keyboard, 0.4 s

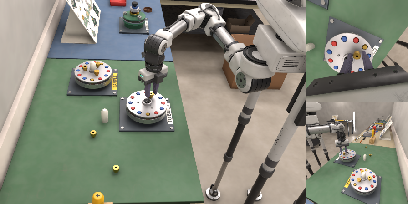R 56 776 957, 0 100 0, 78 0 63, 29. Base. Camera 1729, 5 65 76, 100 -8 0

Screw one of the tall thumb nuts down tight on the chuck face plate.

> r2 q47
